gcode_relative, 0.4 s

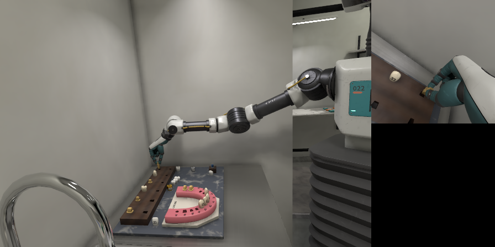R 423 -766 80, 0 0 -100, 72 -69 0, 0, tips 15 39 125, 16 56 126, 6 44 72, -10 40 64, -21 39 58. Base. Camera 891 244 486, -54 -82 -19, -82 56 -9

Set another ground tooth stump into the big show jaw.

G91 G1 X16.5 Y66.2 Z46.2 A-3.6 B3.5 C0.7 S0.0
M100 (index) 0.2 -1.1 -0.3
M100 (middle) 0.0 0.1 -2.6
M100 (ring) 0.1 -0.1 -3.0
M100 (little) 0.6 0.0 -2.3
